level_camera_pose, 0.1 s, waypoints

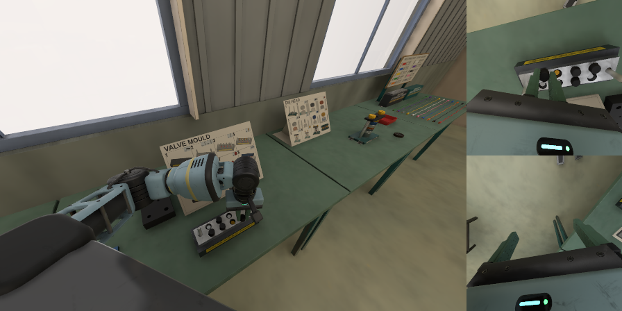R 466 197 48, 0 100 0, -94 0 34, 110. L 33 500 296, 0 100 0, -100 0 -10, 18. Base. Head 20 38. Camera 598, 0 61 79, 100 0 0
R617549262500600500406500534110 L508625324500600500400500490018 B500500500 E500500

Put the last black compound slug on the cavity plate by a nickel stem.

R616549262500600500406500534110 L489621322500600499400500491001 E498503
